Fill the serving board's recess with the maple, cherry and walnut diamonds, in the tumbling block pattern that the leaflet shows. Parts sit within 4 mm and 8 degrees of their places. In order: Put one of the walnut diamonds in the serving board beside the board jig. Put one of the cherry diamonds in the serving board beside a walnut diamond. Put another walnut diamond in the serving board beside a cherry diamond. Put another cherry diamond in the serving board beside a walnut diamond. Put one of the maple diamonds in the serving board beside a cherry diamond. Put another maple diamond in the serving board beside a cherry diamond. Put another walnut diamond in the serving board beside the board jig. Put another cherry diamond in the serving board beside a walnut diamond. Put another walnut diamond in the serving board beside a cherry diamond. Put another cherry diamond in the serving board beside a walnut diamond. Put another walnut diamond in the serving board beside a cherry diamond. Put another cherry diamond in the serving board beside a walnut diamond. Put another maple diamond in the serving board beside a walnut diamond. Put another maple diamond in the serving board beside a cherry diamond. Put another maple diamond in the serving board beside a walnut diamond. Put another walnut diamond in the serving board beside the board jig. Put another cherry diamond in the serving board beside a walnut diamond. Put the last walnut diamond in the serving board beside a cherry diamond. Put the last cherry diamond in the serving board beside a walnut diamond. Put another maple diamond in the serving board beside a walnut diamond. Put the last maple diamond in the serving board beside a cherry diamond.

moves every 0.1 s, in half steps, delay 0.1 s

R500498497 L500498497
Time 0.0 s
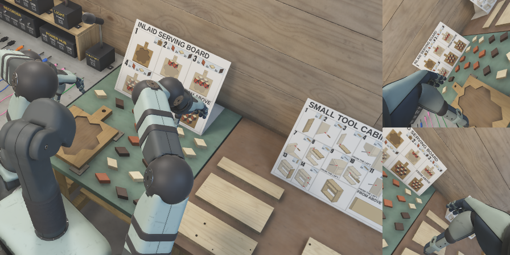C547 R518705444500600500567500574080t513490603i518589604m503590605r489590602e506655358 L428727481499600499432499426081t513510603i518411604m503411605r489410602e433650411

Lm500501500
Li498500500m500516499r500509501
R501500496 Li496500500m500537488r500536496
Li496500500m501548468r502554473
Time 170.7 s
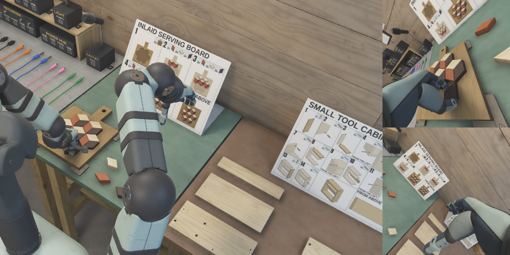C547 R508685434500600500553500585080t513490603i518589604m503590605r489590602e497650346 L427780472500600501496501400015t513479604i513441605m506463553r491464548e395672436

hold
L500500497
hold
L500498497
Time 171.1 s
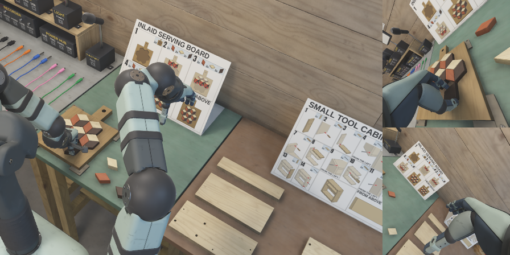C547 R508685434500600500553500585080t513490603i518589604m503590605r489590602e497650346 L427780472500600501497501400015t513479604i513441605m506463553r491464548e395672436

hold
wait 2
Lt500489497i501512497r500500499
Lt500495499i500505499
Lt500501500i500499500r500500501
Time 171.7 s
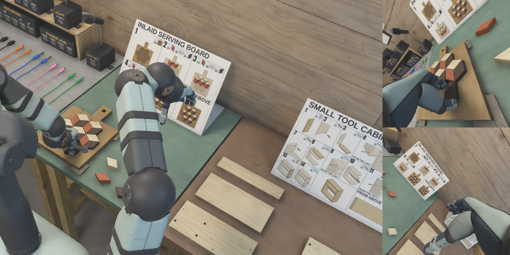C547 R508685434500600500553500585080t513490603i518589604m503590605r489590602e497650346 L427779472500600500496500400015t513479604i513441605m506463553r491464547e395672436

Lr500500501
Lt500501500
Lt500501500i500499500
Lt500502500i500498500
Lt500505500i500496500
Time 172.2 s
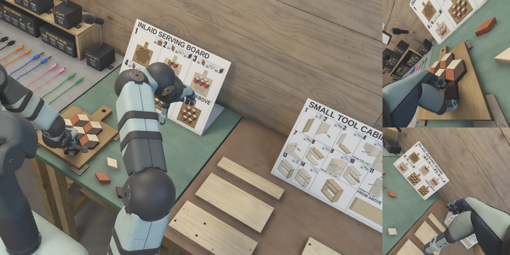C547 R508685434500600500553500585080t513490603i518589604m503590605r489590602e497650346 L427780472500600500496500400018t513481604i513438605m506463553r491464548e395672436

Lt500504500
Lt500504500i500498500m500501504r500501503
Lt500502500m500500505r500501504
Lm500500506r500501505
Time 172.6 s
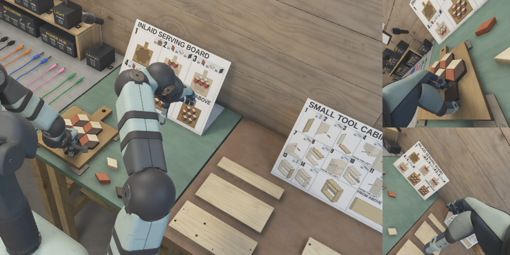C547 R508685434500600500553500585080t513490603i518589604m503590605r489590602e497650346 L427780472500600500496500400024t513486604i513435605m506463556r491465550e395672436

Lm500500505r500501504
Lm500500504r500501504
hold
hold
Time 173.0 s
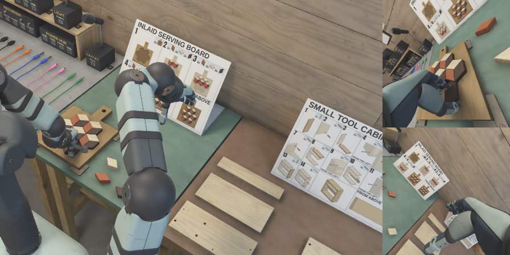C547 R508685434500600500553500585080t513490603i518589604m503590605r489590602e497650346 L427780472500600500496500400024t513486604i513435605m506463562r491466555e395672436

hold
hold
L503498497
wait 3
Lt500497500i500503500
Lt500495500i500505500
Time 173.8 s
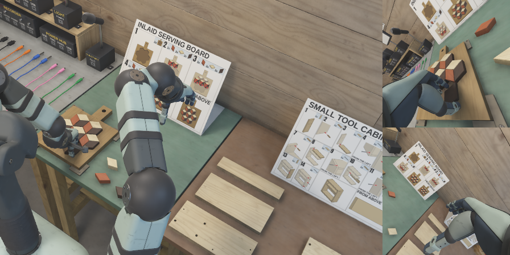C547 R508685434500600500553500585080t513490603i518589604m503590605r489590602e497650346 L427779472500600501496501400024t513486604i513435605m506463562r491466555e395672436

Lt500495500
Lt500495500i500505500
Lt500496500i500504500
Lt500496499i500505499
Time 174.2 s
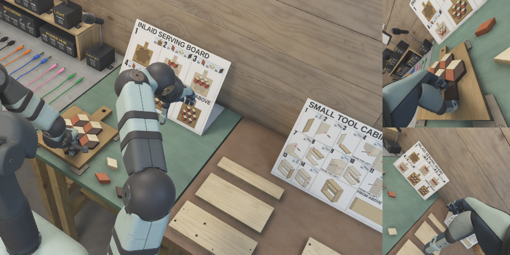C547 R508685434500600500553500585080t513490603i518589604m503590605r489590602e497650346 L427779472500600501496501400017t513481605i513440606m506463562r491466555e395672436

Lt500491498i501510498m500500498r500500498
Lt501486496i502514496m500500497
L500496497r500500497
L498490496t501485496i502514496m500500497
L498486496t501486497r500500498
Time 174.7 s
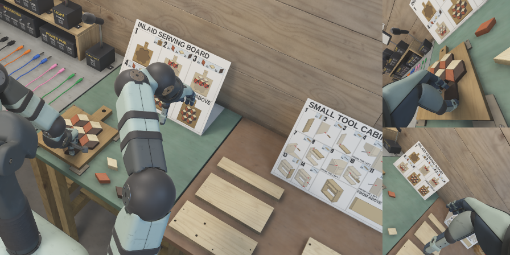C547 R508685434500600500553500585080t513490603i518589604m503590605r489590602e497650346 L427779472500600500496500400015t513480604i513442605m506463559r491466553e395671435

L498486496498500496500m500500497r500500498
L498490499495500491500r500500498
L496488502491500482500
L495486503490500478500m500500498r500499498
